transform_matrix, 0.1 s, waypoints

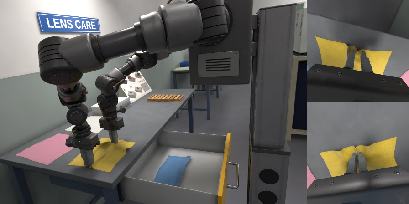R 540 69 853, 0 0 -100, -100 1 0, 6. L 542 257 856, -1 0 -100, 100 -1 -1, 18. Base. Camera -12 806 1288, 39 -88 -28, -92 -37 -10
right matrix: -0.014 -1.000 0.003 0.540 -1.000 0.014 -0.001 0.069 0.001 -0.003 -1.000 0.853; gripper: 0.006
left matrix: 0.014 1.000 -0.008 0.542 1.000 -0.014 -0.004 0.257 -0.004 -0.008 -1.000 0.856; gripper: 0.018
base: 0.000 0.000 0.000

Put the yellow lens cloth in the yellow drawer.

right matrix: -0.006 -1.000 -0.002 0.541 -1.000 0.006 -0.005 0.069 0.005 0.002 -1.000 0.849; gripper: 0.005
left matrix: 0.022 1.000 0.001 0.541 1.000 -0.022 -0.002 0.257 -0.002 0.002 -1.000 0.879
base: 0.000 0.000 -0.001
